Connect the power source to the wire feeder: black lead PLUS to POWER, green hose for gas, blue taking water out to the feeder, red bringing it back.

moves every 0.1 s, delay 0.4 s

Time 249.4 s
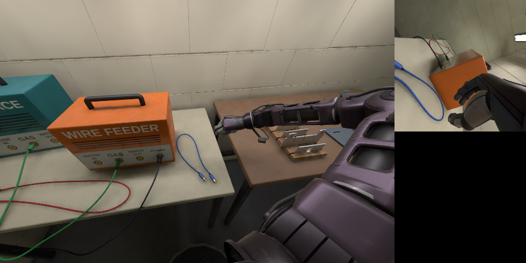C542 R523596357461583539408465482023t512522605i520557606m506557605r492534556l482533550e590532298 E472543

R494514512494516501500
R488517505490512499500
R481518498488508497500
R475517492487503496500e493522510
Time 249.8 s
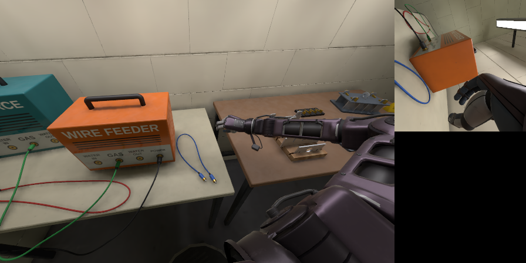C542 R525597365464574557413451509023t512522605i520557606m506557605r492534556l482533550e596543294 E472543

R469516485486497495500e490517514
R465513478485492493500e487509518
R463509472485488492500e485505519
R463505467486484492500e485501519
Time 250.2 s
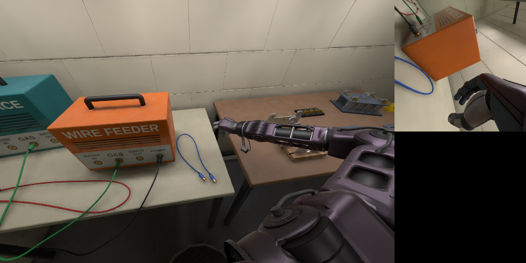C542 R521604368475581552417454531023t512522605i520557606m506557605r492534556l482533550e595553295 E472543

R466501463486481491500e484499519
R470496462488479491500e483495519
R475493460489476491500e483493518
R481490460490476491500e485489516
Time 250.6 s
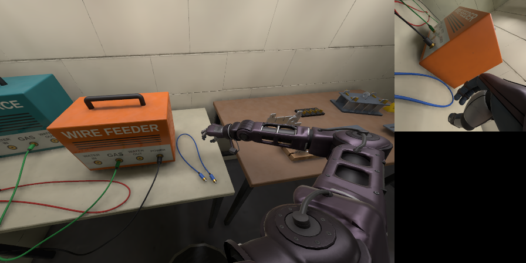C542 R509611360479592532410469531023t512522605i520557606m506557605r492534556l482533550e590558302 E472543

R487488460490476492500e485485515
R492486463491476492500e485484514
R496485466492477492500
R500484469493478493500
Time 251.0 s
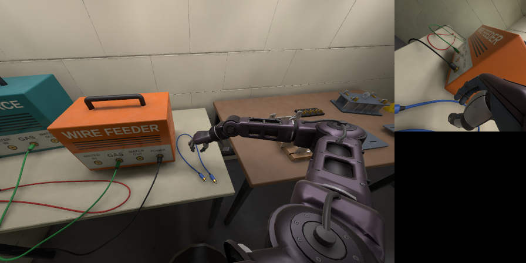C542 R497610344485598510401484507023t512522605i520557606m506557605r492534556l482533550e583557310 E472543

R503484471494480494500
R505483475494482494500
R507484478494483494500
R507486481495485495500
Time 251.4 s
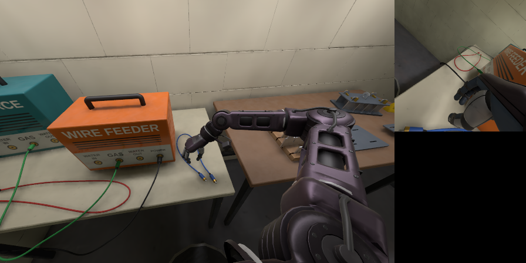C542 R493605328496600494403495475023t512522605i520557606m506557605r492534556l482533550e577551315 E472543

R507487484496488497500
R507488487496490497500
R506490489497492497500e495474501
R504492492498494498500e491454500
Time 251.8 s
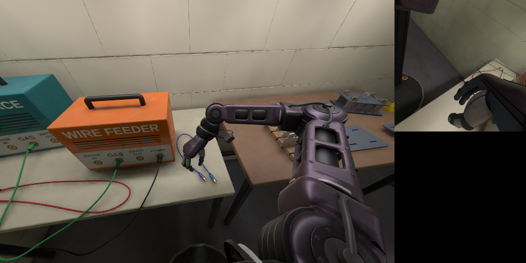C542 R496598317507599486414500450023t512522605i520557606m506557605r492534556l482533550e574549318 E472543

R502494495498497499500e493466499
R501497497499498499500
hold
hold
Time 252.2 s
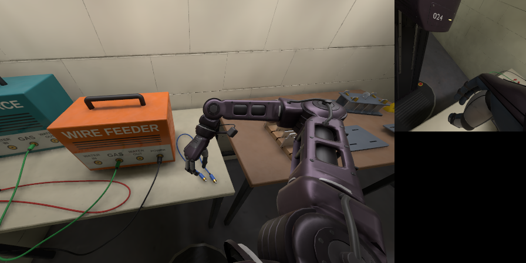C542 R499594311514597483423500437023t512522605i520557606m506557605r492534556l482533550e572545318 E472543

hold
hold
hold
R498510509
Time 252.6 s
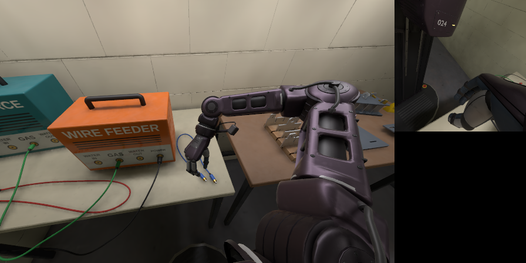C542 R500592310516597482425500434023t512522605i520557606m506557605r492534556l482533550e570536318 E472543

R496521520
R494531531
R493536535
R493537535e477514513
R494532531e478512511
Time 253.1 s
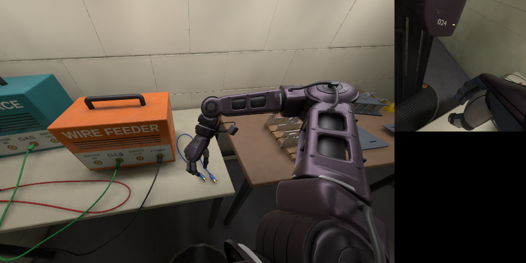C542 R500594311516597482425500434023t512522605i520557606m506557605r492534556l482533550e570537319 E472543

R496524524
R497515515
R498507506
R499502501
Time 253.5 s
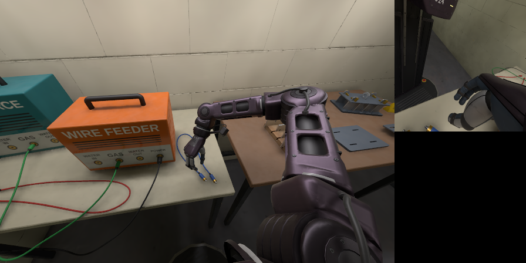C542 R498607325516597481425500434023t512522605i520557606m506557605r492534556l482533550e562542324 E472543

hold
hold
R503508494
R507518490
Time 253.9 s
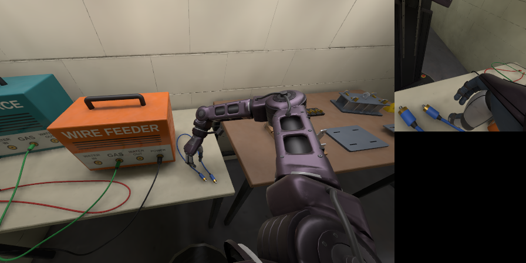C542 R496615332516597482425500434023t512522605i520557606m506557605r492534556l482533550e556546327 E472543

R511527487
R511530488
R508529490
R504523494
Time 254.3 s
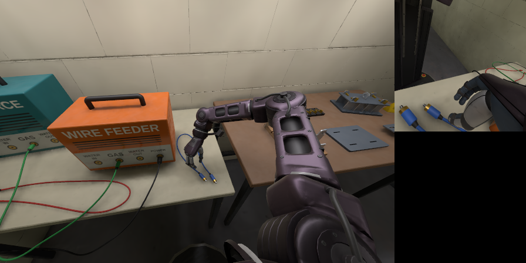C542 R497617331516597482425500434023t512522605i520557606m506557605r492534556l482533550e557547326 E472543

R502515496
R500508498
R499503499
hold
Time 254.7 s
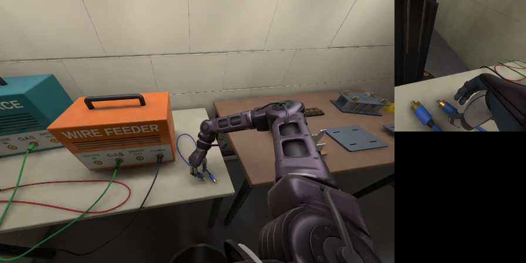C542 R501629327516597482425500434023t512522605i520557606m506557605r492534556l482533550e559552326 E472543

hold
R500500499t500506500i500494500m500495501
hold
Rt500506500i500494500m500495500
Rt500506500i500493500m500494500
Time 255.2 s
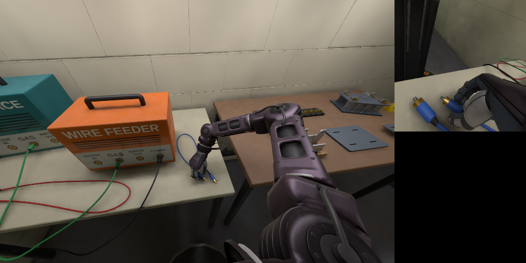C542 R501632327516597482425500434022t512522605i520557606m506556605r492534556l482533550e559555326 E472543

Rt500501499i500498499m500494499
Rt501509497i499495498m499496498r500500499
Rt502518493i498492496m499494496r500500498l501500498
Rt503525490i498490496m499492495r500500497
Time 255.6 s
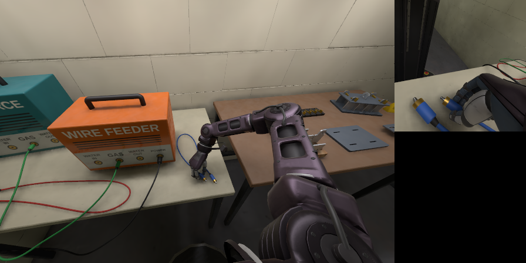C542 R501632327516597482425500434013t512526605i520552606m506552606r492534556l482533550e559555326 E472543

Rt503523491
Ri499489496m499491496r500500498l501500498
R499498499r500500498
R500490500500501500500t502521492r500500498l500500498
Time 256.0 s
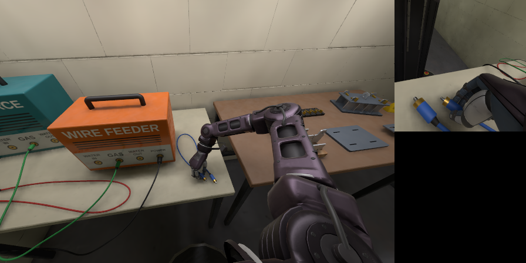C542 R502632327516597482425500434011t512527605i520551605m505550605r492534555l482533549e559555326 E472543

R500480500500502500500
R502467501500505500500r500500498l500500498
R504457503500508500500
R506446506500512500500t502515495i498492497m500493497r500500498l500501498
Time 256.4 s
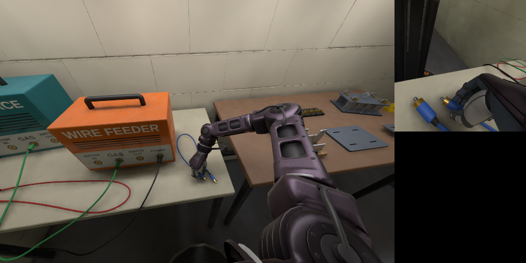C542 R502632327516597482425500434010t512528604i521551605m505551605r492533552l483533547e559555326 E472543

R508440507499515500500t503516494r500501498
R509436507499518499500t503518494i498491497m500492497e528479481
R509437507499519499500t503520493i498490497m499491496l500501499e525481481
R509444506499522500500t503521492i498489496m499490495r500501499e526487479
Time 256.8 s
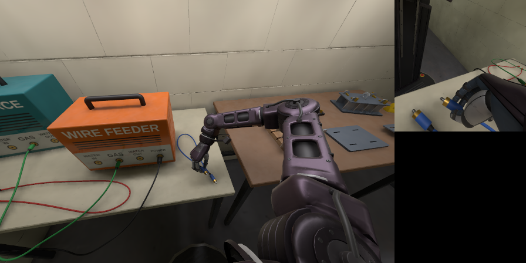C542 R503617328514597481419500441010t512528604i521550605m505551605r492533550l482533545e564550323 E472543

R510453504499524500500e525494479
R511466501499526500500l500501500e525500478
R511475500500528499500
R511481498500530499500
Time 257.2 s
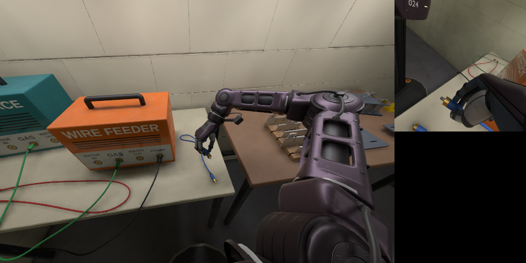C542 R506591331509597477407500464010t512528604i520551606m505551605r492534548l482534543e575541316 E472543

R511484497499531500500r499501499
R511485497499531500500
R511485498499531500500
R510485497499531500500
